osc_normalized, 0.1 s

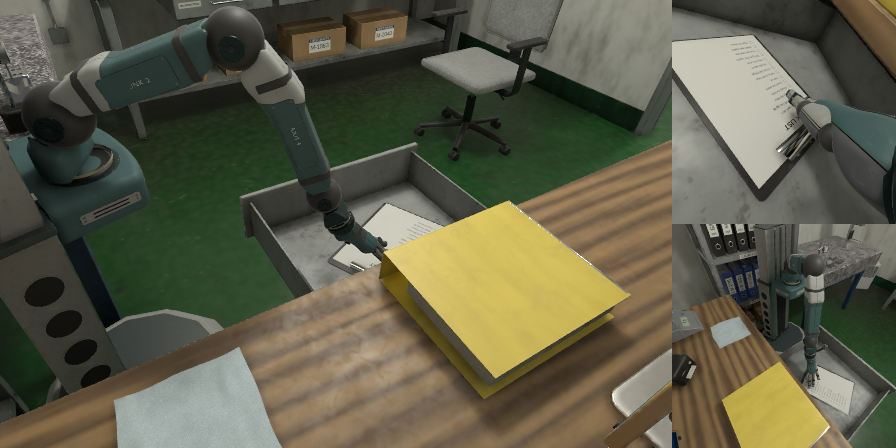R 494 -327 19, 5 29 -96, 48 -84 -23, 30, tips 55 104 75, 27 144 97, 4 155 100. Camera -123 -858 826, 55 53 -65, 71 -71 2

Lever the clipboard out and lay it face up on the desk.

[-0.050, 0.084, -0.006, 0.002, 0.001, 0.016, 0.37, 0.000, 0.000, 0.000, 0.000, 0.000, 0.000, 0.000, -0.009, 0.009]
